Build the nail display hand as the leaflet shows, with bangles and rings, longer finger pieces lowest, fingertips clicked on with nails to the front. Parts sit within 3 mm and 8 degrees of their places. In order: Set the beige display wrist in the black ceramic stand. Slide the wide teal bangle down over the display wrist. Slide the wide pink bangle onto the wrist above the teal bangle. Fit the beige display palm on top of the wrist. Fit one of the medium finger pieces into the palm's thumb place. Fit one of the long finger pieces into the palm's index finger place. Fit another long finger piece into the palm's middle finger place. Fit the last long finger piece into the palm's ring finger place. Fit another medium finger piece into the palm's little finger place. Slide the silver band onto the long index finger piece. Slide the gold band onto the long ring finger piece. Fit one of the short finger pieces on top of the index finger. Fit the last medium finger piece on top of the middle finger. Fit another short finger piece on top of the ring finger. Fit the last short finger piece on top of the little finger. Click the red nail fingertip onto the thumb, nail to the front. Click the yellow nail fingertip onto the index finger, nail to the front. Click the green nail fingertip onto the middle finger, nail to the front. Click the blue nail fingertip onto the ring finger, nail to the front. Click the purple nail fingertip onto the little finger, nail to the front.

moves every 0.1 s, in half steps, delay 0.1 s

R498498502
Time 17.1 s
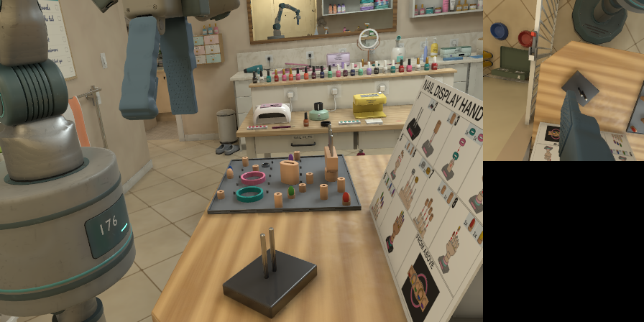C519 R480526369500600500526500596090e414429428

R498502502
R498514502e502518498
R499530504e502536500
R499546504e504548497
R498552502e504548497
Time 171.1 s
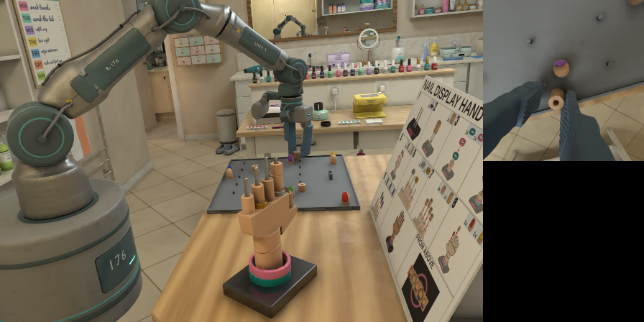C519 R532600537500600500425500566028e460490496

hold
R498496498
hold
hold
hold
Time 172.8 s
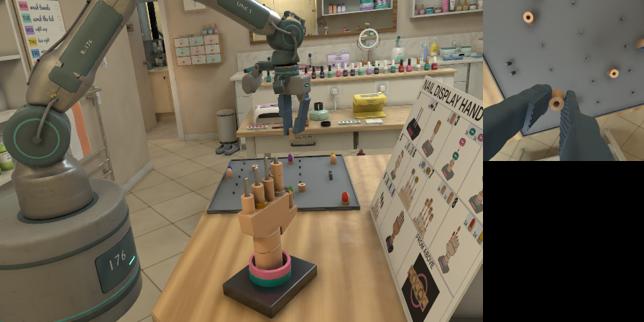C519 R526574508500600500425500566017e448468478

R477454394500500502500
R479456394
R479458394
R479458394
R479460394
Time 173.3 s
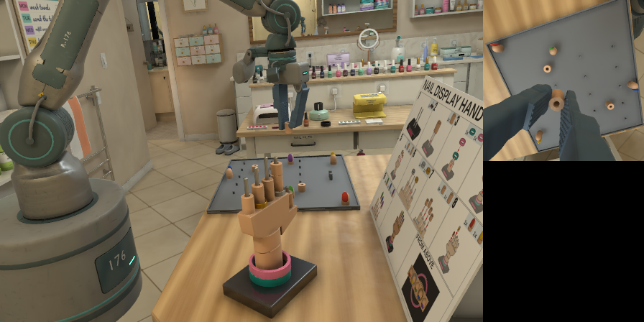C519 R521563481500600501425499566017e438459464

R479462392
R479462392
R477464390
R477464392
R479466392
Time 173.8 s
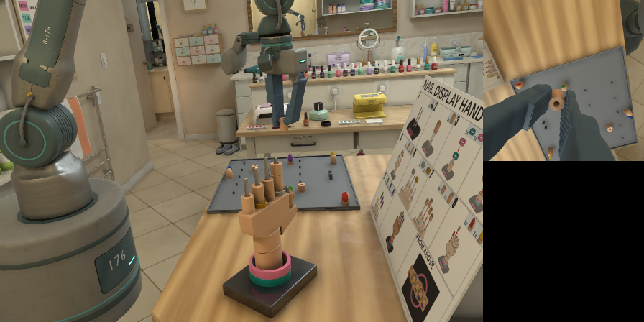C519 R516554454499600501425499566017e430454454

R479468390
R479468390
R479470390
R479472392
R479472392
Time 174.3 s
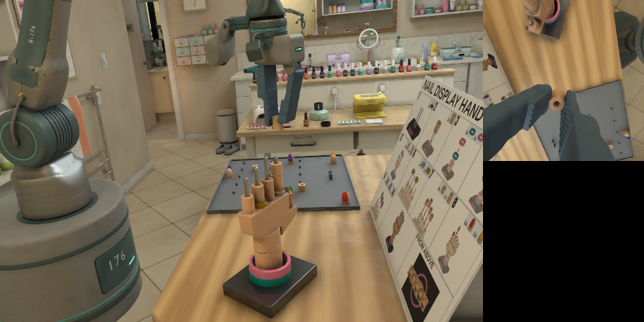C519 R511546426499600501425499566017e424451445

R479474390
R479476390500500500500
R479482394
R481492410
R485500433
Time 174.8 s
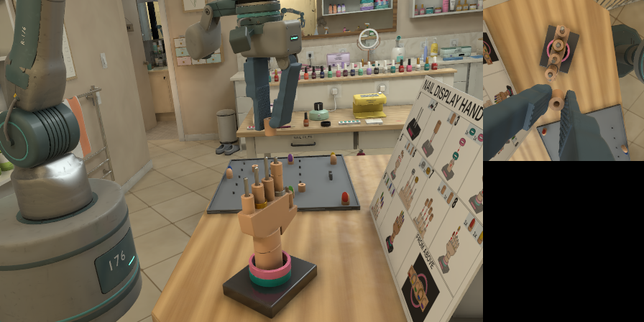C519 R506541399499600502425498566017e423452437

R493502465
hold
hold
hold
hold
